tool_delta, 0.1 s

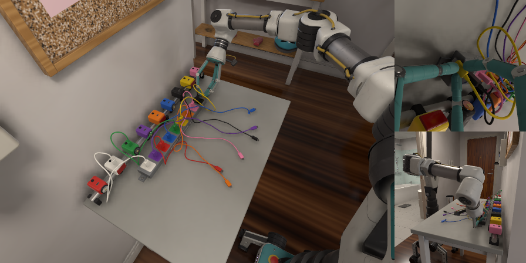R 4 646 714, -35 70 -63, -34 -72 -61, 9, tips 0 -9 197, 10 5 198, -11 0 198. Base. Camera 681, -3 79 62, 100 4 0

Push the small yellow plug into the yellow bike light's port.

R500507504500500500502t500499500i500501500m500501500 B500500500
